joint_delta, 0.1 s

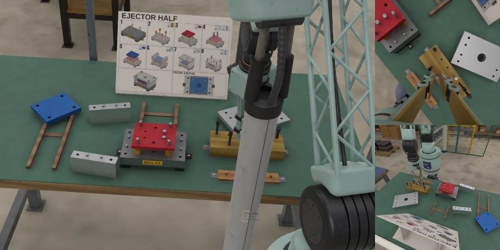R joints -14 32 131 1 18 -32, 575 138 97, 0 1 -100, 71 -70 -1, 21. Torso joints 163. Base. Camera -619 326 1069, 78 -1 -63, 3 -100 5

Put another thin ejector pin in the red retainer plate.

R498501501491498511500 B500500500
